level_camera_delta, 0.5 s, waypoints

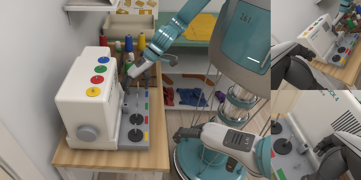R 5 496 564, -1 100 0, -94 -1 -34, 63, tips 15 8 124, 21 86 125, 4 86 125. L 148 369 214, -8 96 26, 82 21 -53, 96, tips 15 12 123, 21 -106 124, 4 -106 125. Base. Camera 624, 0 66 75, 100 0 0

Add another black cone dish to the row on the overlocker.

R507477694501543499501t500500500i500501500m500500500 L500500500500500500500
